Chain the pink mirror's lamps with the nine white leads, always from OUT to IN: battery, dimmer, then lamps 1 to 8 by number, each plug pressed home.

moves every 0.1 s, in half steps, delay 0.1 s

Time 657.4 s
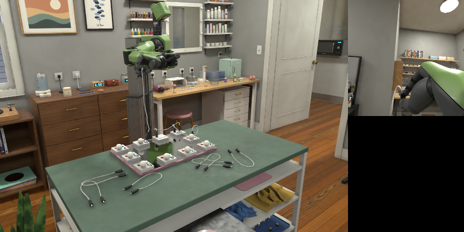C517 R460543557467558426424437484000t515536624i516559625m507544565r490542558e439532645

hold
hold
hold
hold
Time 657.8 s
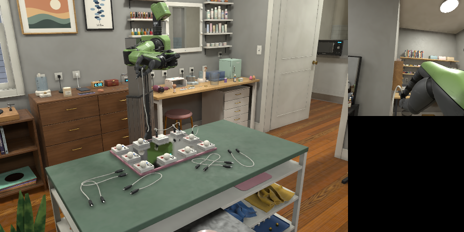C517 R460543557467558426424437484000t515536624i516559625m507544565r490542558e439532645

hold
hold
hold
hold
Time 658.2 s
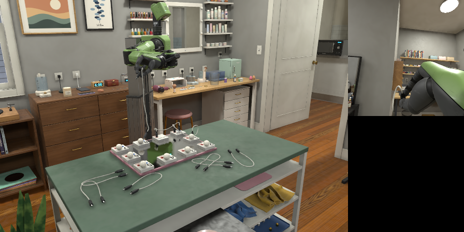C517 R460543557467558426424437484000t515536624i516559625m507544565r490542558e439532645

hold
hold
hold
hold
